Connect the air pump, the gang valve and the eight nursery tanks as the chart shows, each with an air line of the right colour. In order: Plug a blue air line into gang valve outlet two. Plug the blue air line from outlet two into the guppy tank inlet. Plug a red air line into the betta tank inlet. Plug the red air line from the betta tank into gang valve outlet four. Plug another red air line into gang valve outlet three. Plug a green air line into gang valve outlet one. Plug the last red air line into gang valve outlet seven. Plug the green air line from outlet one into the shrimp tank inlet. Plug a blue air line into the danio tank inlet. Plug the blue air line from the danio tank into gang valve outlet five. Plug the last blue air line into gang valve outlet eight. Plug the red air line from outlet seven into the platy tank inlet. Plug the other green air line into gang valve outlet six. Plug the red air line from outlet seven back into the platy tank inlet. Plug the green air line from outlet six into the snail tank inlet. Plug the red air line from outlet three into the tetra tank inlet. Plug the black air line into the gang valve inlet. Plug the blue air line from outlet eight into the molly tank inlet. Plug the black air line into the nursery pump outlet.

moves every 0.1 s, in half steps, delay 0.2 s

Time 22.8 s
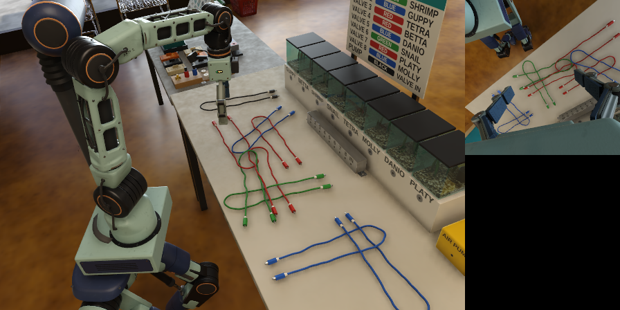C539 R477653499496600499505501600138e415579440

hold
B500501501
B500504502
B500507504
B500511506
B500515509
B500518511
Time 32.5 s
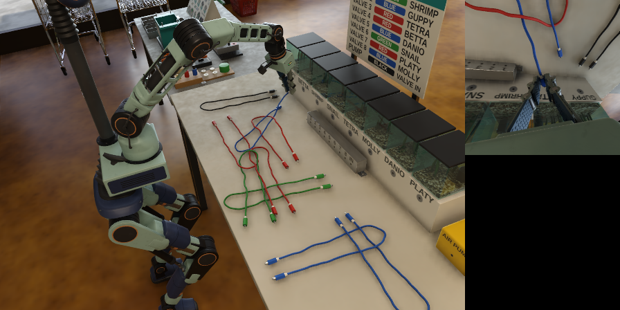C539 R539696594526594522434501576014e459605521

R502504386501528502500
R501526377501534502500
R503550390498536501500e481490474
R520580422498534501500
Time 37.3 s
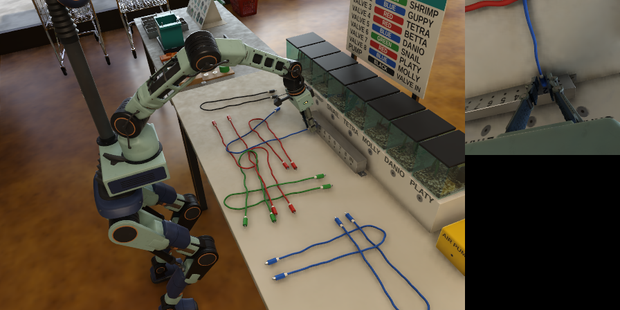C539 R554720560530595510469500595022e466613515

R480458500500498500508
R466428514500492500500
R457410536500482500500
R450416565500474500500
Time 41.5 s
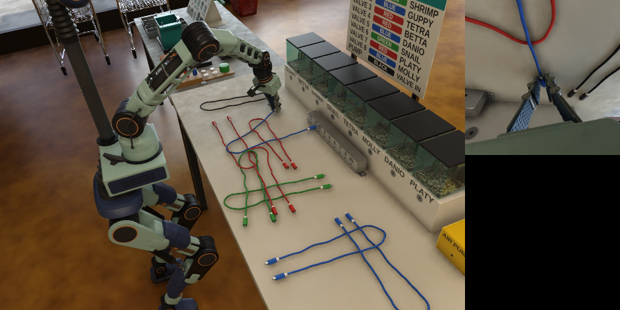C539 R525722604522594525425500566014e463609527

R501440502
R501442502
R500444500
R500442500
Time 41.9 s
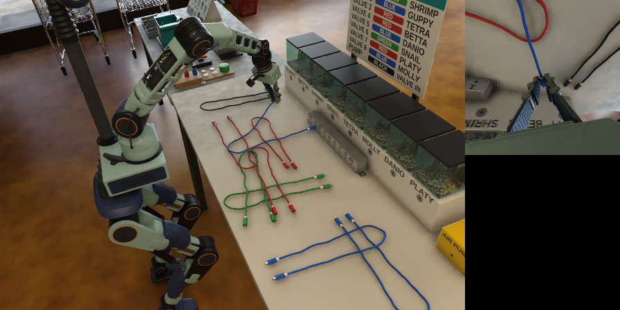C539 R525709604523594525425500566014e459605525

R503446500e490490490
R501468502
R500492500
R500500500
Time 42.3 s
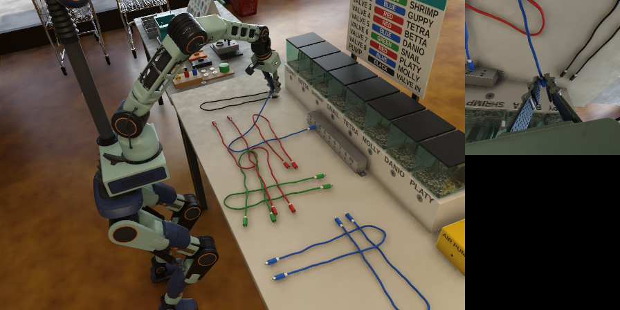C539 R525697604523594526425500566014e456601523

hold
R500500503500502500500
R498502518500506500500
R499502540500512500500
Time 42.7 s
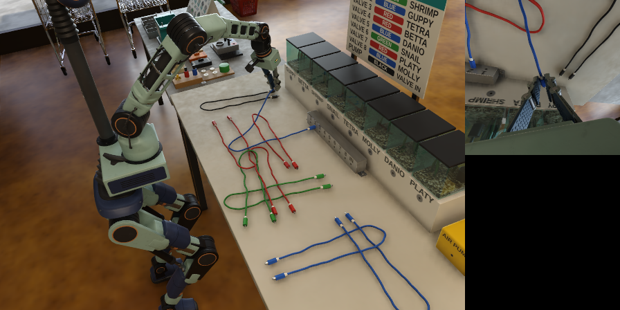C539 R525696604522594526425500566014e455601523

R495502570502526499500
R492502589502540496500
R489504601501548494500
R496510598503548493500
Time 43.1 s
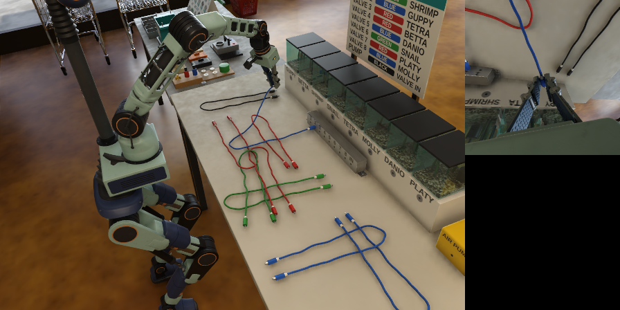C539 R525696612525594524432499573014e456602531

R526524577503540493500
R551534554502532496500e527558569
R551532530503518498500
R534520513
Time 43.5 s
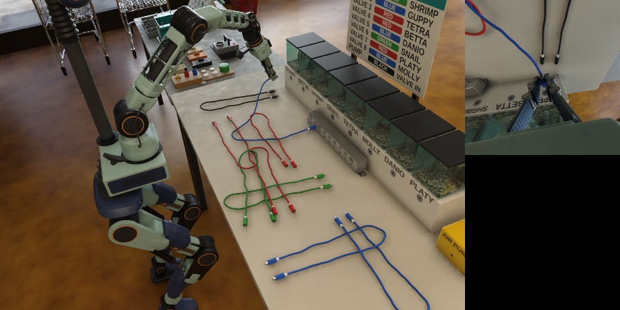C539 R526699632535593514460501592014e455607553

R515506504
R508504501
R504502499
hold
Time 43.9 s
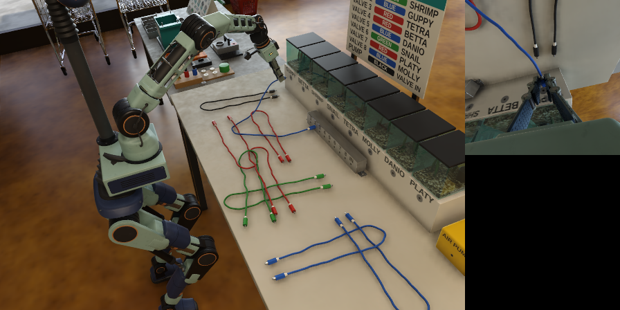C539 R533703636537592513468500595014e459615558

hold
hold
hold
R502500499
R506500498
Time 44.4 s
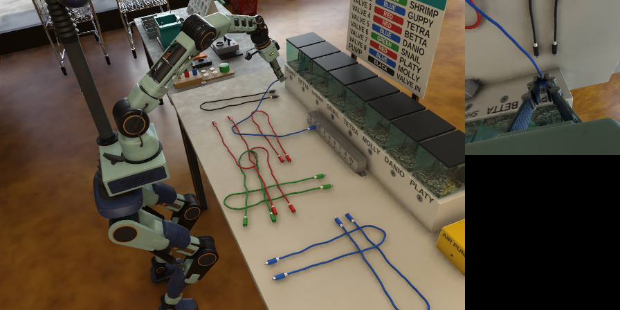C539 R534704636537592513468500595014e460615558

R508500497498502501500
R508502497
R508502497
R508500497
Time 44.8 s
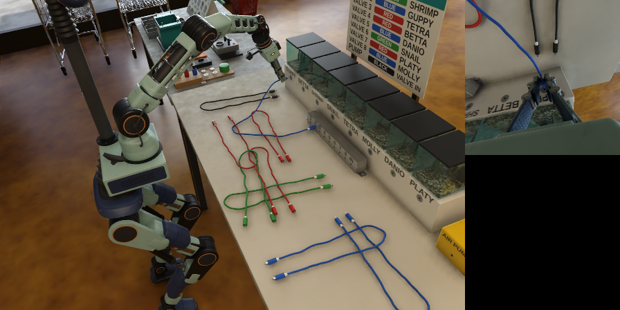C539 R535704636536592512468500595014e460615559

R509498499
R510500503
R511500505
R511500505
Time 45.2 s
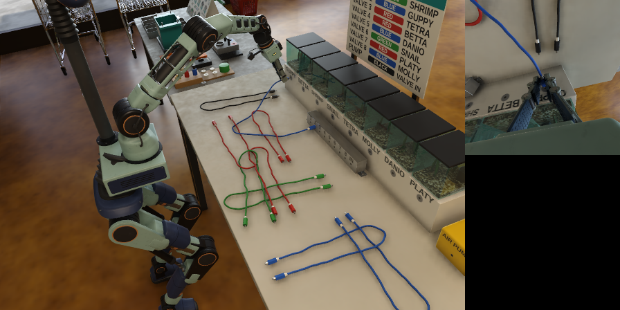C539 R537704635536592512468500595014e461616559

R511500502500500497500
R514500502
R515498504
R519498506
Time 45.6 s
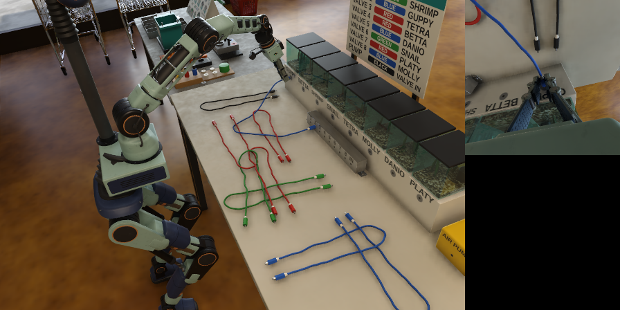C539 R538704636536592512468500595014e462618560

R522498507
R525498507
R522498507
R525496507
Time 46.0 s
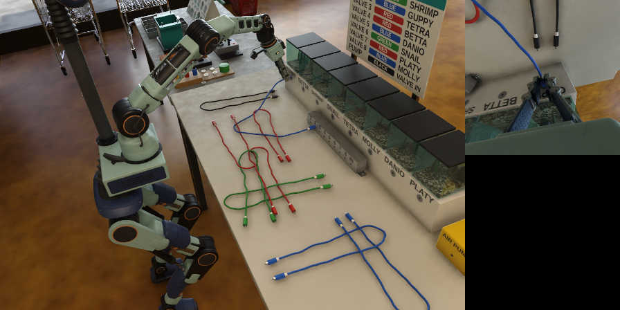C539 R540704636535593511468501595014e462620561

R529496509
R503502500502500499500
R499502498502500496500
hold
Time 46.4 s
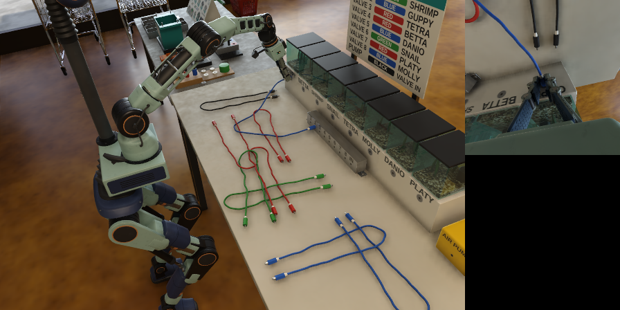C539 R541704637534593511469501595014e463622562

hold
hold
hold
R499498498500500497500
R499498498502500499510
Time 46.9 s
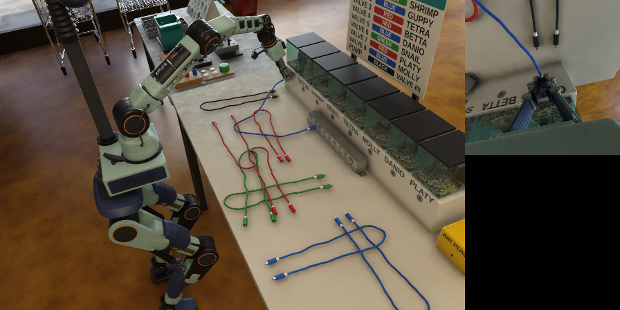C539 R541704636536593512468500595014e463620561

R499498498500500500508
hold
hold
R498496501
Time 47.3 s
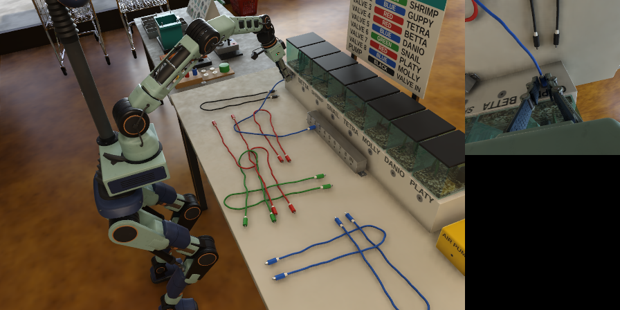C539 R540704636537592512468500595022e462619560

R489482495
R481466484500502500500
R476456449500514500500
R475462413501526502500
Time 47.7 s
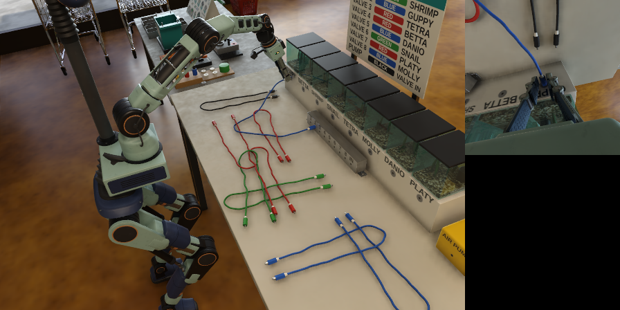C539 R539703636537592512468501595022e461618560

R479478392501532502500
R489496385500538503497
R494504381498544504500e475464461
R496504385498546504500e478472466
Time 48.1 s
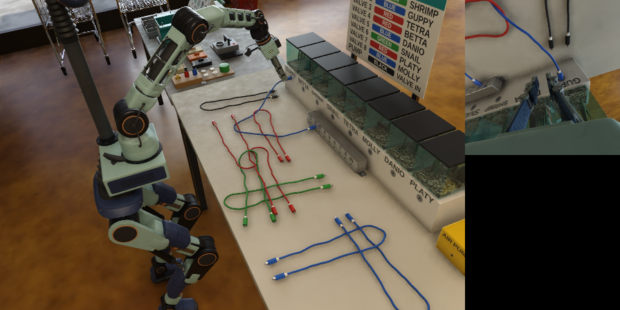C539 R534695620539592507484500599022e454605551

R496502387500550503500e479476473
R495502390500552503500
R495502390500552503500
R497502389500552503500
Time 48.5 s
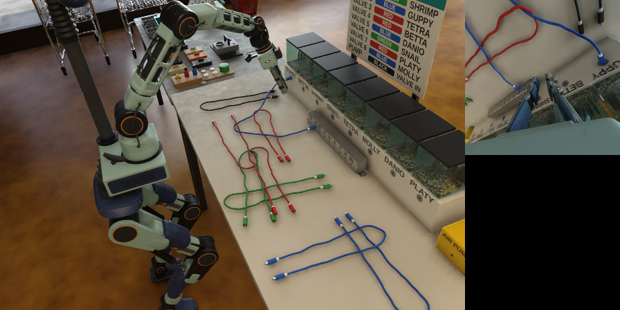C539 R533696595537593494518499598019e448597543

R495502390500552503500
R497502392498552501500
R498506391500552500500
R498510391501550502500
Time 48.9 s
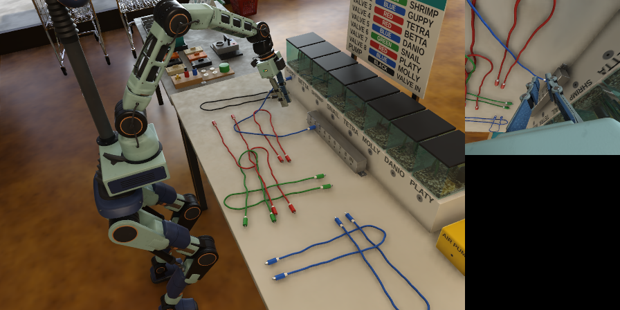C539 R531696571531593481554499584019e444594539

R499518388501550502500e511504475
R498524391500548503500e516506474
R497534389498544501500e520510476
R497542392500540500500
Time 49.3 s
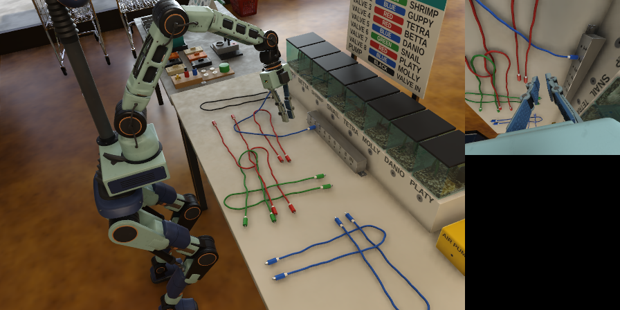C539 R531698547521594472582498557019e444593534

R497556399500536500500
R498562415500528500500
R498552450500516500500
R499536478500506500500
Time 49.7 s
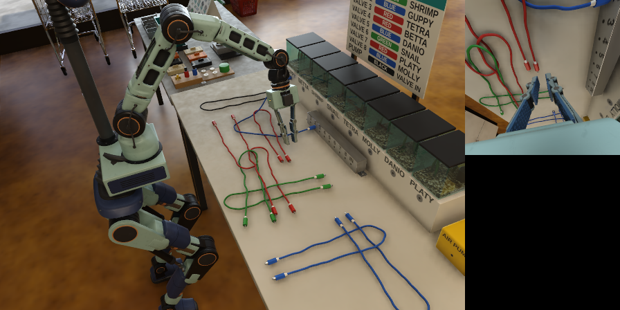C539 R530708523511594468596499529019e449596529

R500520497
hold
R500502500
hold
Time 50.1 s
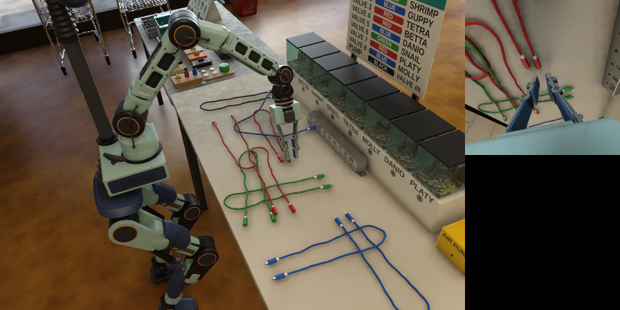C539 R529716516508594467598499522019e454599527

hold
R500500500500502500500
hold
R500500500500500500500
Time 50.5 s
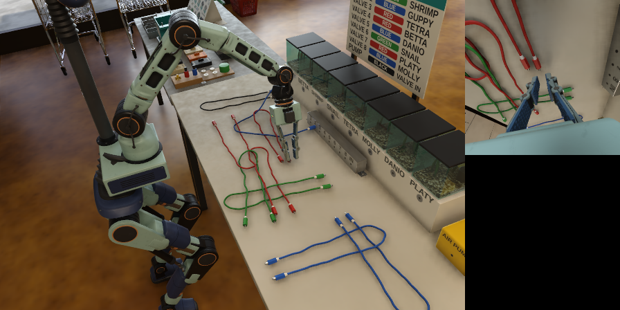C539 R529717516508594467598499522019e454599528

hold
R502504503500498500500
R503506505500496500500
R503508505500494500500
R502508503498494501500
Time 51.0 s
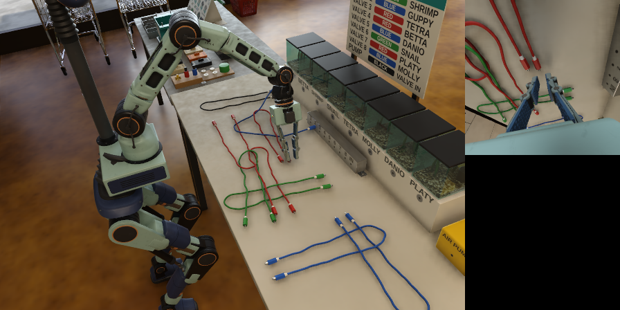C539 R530717516508594467598499522019e454600528

R501510502
R503510500
R502508499
R500508500
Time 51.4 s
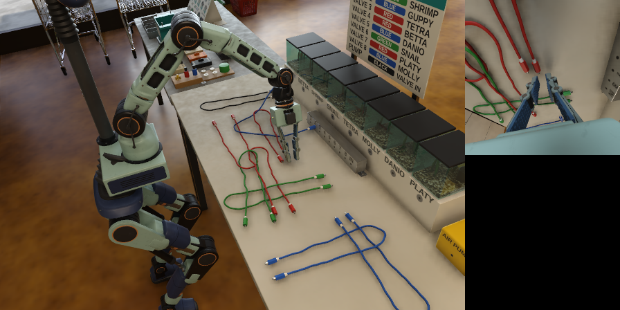C539 R530719517508594467597500525019e455601528

R498510501
R500510500
R500510500
R500510500
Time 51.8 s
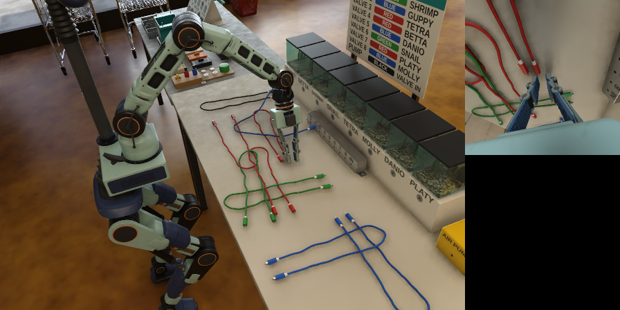C539 R530721517509594467597500525019e456601529

R500510500
R500510500
R500510500
R500500500
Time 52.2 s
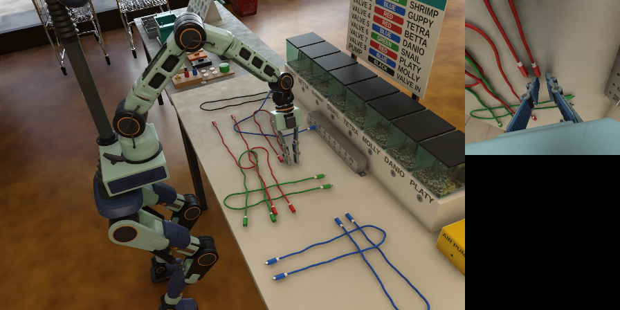C539 R530723517509594467597500525019e457602529

hold
hold
hold
hold
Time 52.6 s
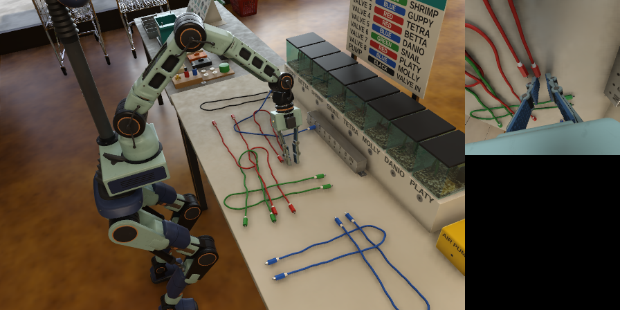C539 R530723517509594467597500525019e457602529

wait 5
R500498500
R506498501
R512500504
R516502506
R516500506
